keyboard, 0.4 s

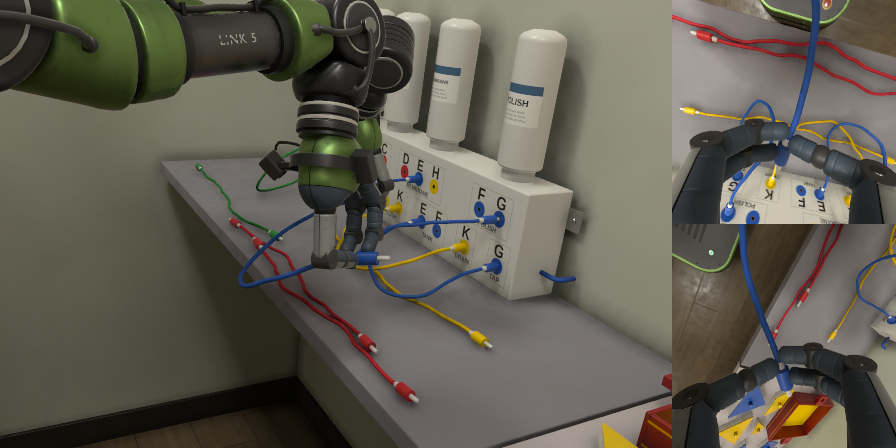R 46 272 652, 31 93 21, 38 -33 86, 3, tips 0 -13 129, 12 3 131, -12 11 131. L 58 298 919, 13 99 2, -59 6 81, 3, tips 0 12 128, 12 -4 130, -12 -12 130. Base. Camera 436, 3 34 94, 100 -9 0

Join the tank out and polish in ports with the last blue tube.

R> d38 f11 w13 k6 q11 j1 x3 L> a2 s9 e1 x3
